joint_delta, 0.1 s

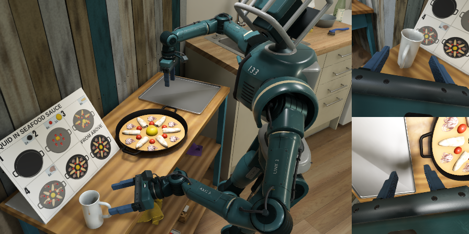R joints 97 71 -100 108 92 -87 56, 417 -353 156, -1 0 -100, 33 94 0, 57. L joints 25 63 -52 111 -23 -47 -86, 554 336 107, 96 10 -25, 11 -99 2, 87. Torso joints 443. Base. Camera 334 1002 871, 3 -83 -56, -100 -4 -1

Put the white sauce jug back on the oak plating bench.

L497541508563529469491500 B500500500
